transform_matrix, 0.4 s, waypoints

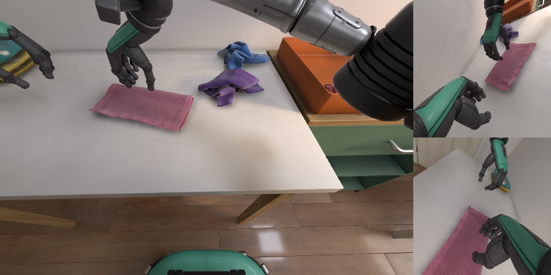R 571 166 873, 0 -1 -100, 29 96 -1, 44, tips 15 18 125, 21 77 125, 4 76 125, -12 77 122, -27 79 109. L 547 381 905, 3 -3 -100, -75 66 -4, 32, tips 15 -23 125, 21 -70 125, 4 -70 125, -12 -71 122, -28 -72 109. Base. Head 0 32. Camera 245 0 1087, 59 0 -80, 0 -100 0
right matrix: -0.958 0.287 -0.002 0.571 0.287 0.958 -0.014 0.166 -0.002 -0.013 -1.000 0.873; gripper: 0.044; thumb: 0.015 0.018 0.125; index: 0.021 0.077 0.125; middle: 0.004 0.076 0.125; ring: -0.012 0.077 0.122; little: -0.027 0.079 0.109
left matrix: -0.657 -0.754 0.026 0.547 -0.754 0.656 -0.031 0.381 0.007 -0.040 -0.999 0.905; gripper: 0.032; thumb: 0.015 -0.023 0.125; index: 0.021 -0.070 0.125; middle: 0.004 -0.070 0.125; ring: -0.012 -0.071 0.122; little: -0.028 -0.072 0.109
base: 0.000 0.000 0.000
head: -0.001 0.559

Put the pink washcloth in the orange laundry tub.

right matrix: -0.965 0.263 -0.003 0.571 0.263 0.965 -0.015 0.170 -0.001 -0.015 -1.000 0.822; thumb: 0.015 0.017 0.125
left matrix: -0.656 -0.754 0.028 0.548 -0.754 0.656 -0.031 0.384 0.005 -0.042 -0.999 0.906; little: -0.028 -0.073 0.109
